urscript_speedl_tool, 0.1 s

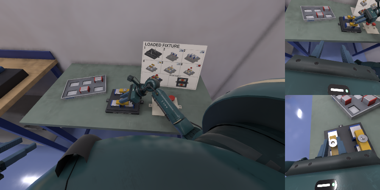R -120 476 373, -81 59 5, 7 1 100, 27. L -395 368 96, 23 56 80, 96 0 -28, 54. Base. Head -26 50. Camera 569, 0 76 65, 100 0 0

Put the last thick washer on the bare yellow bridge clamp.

speedl(in_tool([-0.020, 0.002, 0.012, 0.00, 0.00, 0.00]), a=5) # right
rq_move(217) # right
speedl(in_tool([0.000, 0.000, 0.000, 0.00, 0.00, 0.00]), a=5) # left
rq_move(130) # left
set_base([0.000, 0.000, 0.00])
set_head([0.00, 0.00])
